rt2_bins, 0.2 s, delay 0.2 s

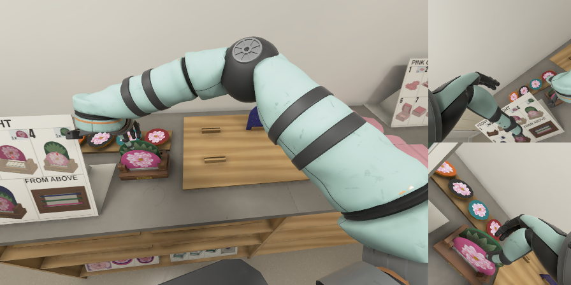R 534 85 151, -3 -3 -100, 98 -19 -3, 34, tips 12 16 105, 18 62 106, 3 62 105. L 448 227 495, 0 0 -100, -100 0 0, 81, tips 13 10 103, 18 -89 104, 3 -90 105. Base. Head -18 42. Camera 121 -24 542, 64 -23 -74, -31 -95 3

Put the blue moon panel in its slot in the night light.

0 131 104 145 128 128 128 150 128 128 128 128 128 128 128 128 128 128 128 128 128 128 128 0 128 128 128 128 128 128 128 128 128 128 128 128 128 128
